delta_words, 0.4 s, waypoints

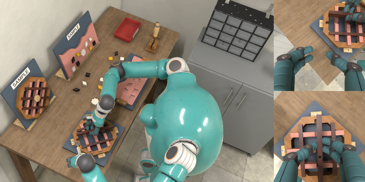R -65 1381 765, -30 95 -11, -36 0 93, 8, tips 0 -12 145, 12 13 146, -12 12 147. L -104 1341 591, -19 87 46, 93 1 36, 30, tips 0 25 146, 12 -23 146, -12 -23 146. Base. Camera 1462, 10 80 60, 99 -12 0

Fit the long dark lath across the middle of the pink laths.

R left 1 down 7 near 8 tipaway 0 close 8t500509496i500495498m500492497 L right 1 away 1 tipnear 1 open 1t500500500i500500500m500500500 B500500500
